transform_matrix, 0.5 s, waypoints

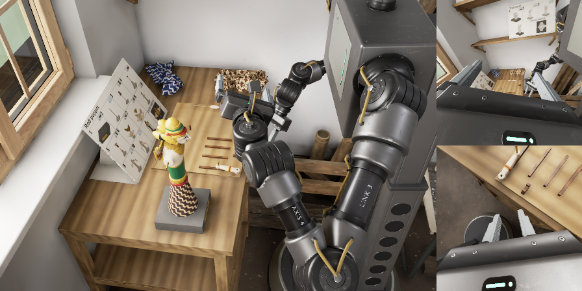R 307 -195 821, 44 37 -82, 64 -77 0, 37. L 380 127 1304, 7 -100 -7, -92 -3 -39, 110. Base. Camera 382 994 1941, 6 -72 -69, -100 -3 -5
right matrix: 0.630 0.640 0.440 0.307 0.524 -0.768 0.369 -0.195 0.574 -0.002 -0.819 0.821; gripper: 0.037
left matrix: -0.383 -0.921 0.067 0.380 -0.091 -0.035 -0.995 0.127 0.919 -0.387 -0.070 1.304; gripper: 0.110
base: 0.000 0.000 0.000

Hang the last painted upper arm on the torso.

right matrix: 0.630 0.640 0.440 0.307 0.524 -0.768 0.368 -0.194 0.574 -0.001 -0.819 0.821
left matrix: -0.384 -0.921 0.068 0.379 -0.091 -0.035 -0.995 0.128 0.919 -0.388 -0.070 1.304
base: 0.000 0.000 -0.126
